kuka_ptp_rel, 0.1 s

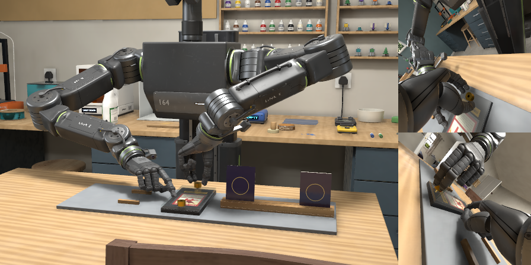R joints 66 30 -95 107 12 -29 60, 484 80 5, 26 37 -89, 52 73 45, 0, tips 28 65 79, 24 92 102, 4 34 54, -8 32 50, -19 31 46. L joints 103 50 -121 105 132 -57 -82, 420 154 45, 0 2 -100, 45 89 2, 26, tips 13 -20 104, 19 -59 105, 5 -59 105, -8 -34 55, -18 -33 49. Torso joints 677. Base. Camera 1484 536 354, -93 -33 -17, -34 94 0

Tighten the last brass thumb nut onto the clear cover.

R: PTP_REL {A1 0.06, A2 -0.03, A3 -0.02, A4 -0.01, A5 0.07, A6 -0.01, A7 0.00}
L: PTP_REL {A1 1.71, A2 2.35, A3 -1.84, A4 4.40, A5 -9.55, A6 6.51, A7 17.16}
L: GRIP(25.6)
